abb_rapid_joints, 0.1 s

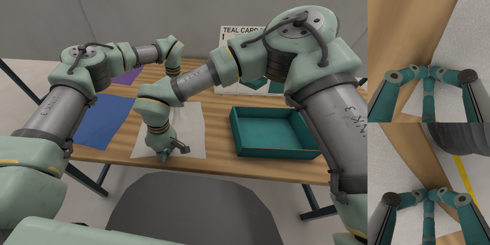R joints 109 -9 -111 104 -97 75 142, 344 117 814, 0 0 -100, -54 84 0, 1, tips 0 -9 144, 6 4 143, -7 5 144. L joints 95 17 -104 61 -110 98 -105, 625 134 813, 0 0 -100, -45 -89 0, 3, tips 0 10 144, 7 -4 143, -9 -5 143. Torso joints 240. Base. Head 9 49. Camera 103 13 1273, 65 10 -75, 15 -99 0
T_ROB_R: MoveAbsJ [109.1,-9.0,-111.0,104.1,-96.8,74.6,142.3], vmax, fine, tool0;
T_ROB_R: g_MoveTo 0.6;
T_ROB_R: Set_thumb [0.0,-9.3,144.3];
T_ROB_R: Set_index [6.2,3.6,143.2];
T_ROB_R: Set_middle [-7.1,4.5,143.7];
T_ROB_L: MoveAbsJ [94.8,17.2,-103.6,60.6,-109.8,97.9,-104.8], vmax, fine, tool0;
T_ROB_L: g_MoveTo 3.3;
T_ROB_L: Set_thumb [0.0,10.5,143.8];
T_ROB_L: Set_index [7.3,-4.3,143.4];
T_ROB_L: Set_middle [-8.6,-5.1,143.3];
Set_torso [240.1];
Set_base [0.0,0.0,0.0];
Set_head [8.6,48.7];

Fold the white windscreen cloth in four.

T_ROB_R: MoveAbsJ [109.1,-9.0,-110.9,104.0,-96.7,74.6,142.2], vmax, fine, tool0;
T_ROB_R: g_MoveTo 0.0;
T_ROB_R: Set_thumb [0.0,2.1,138.1];
T_ROB_R: Set_index [-7.3,-4.3,134.0];
T_ROB_R: Set_middle [7.1,-4.2,134.1];
T_ROB_L: MoveAbsJ [94.9,17.3,-103.6,60.8,-109.8,97.9,-104.7], vmax, fine, tool0;
T_ROB_L: g_MoveTo 0.0;
T_ROB_L: Set_thumb [0.0,-1.1,138.2];
T_ROB_L: Set_index [-6.3,3.8,134.1];
T_ROB_L: Set_middle [5.4,3.5,134.8];
Set_base [0.0,0.1,0.0];
Set_head [8.7,48.7];
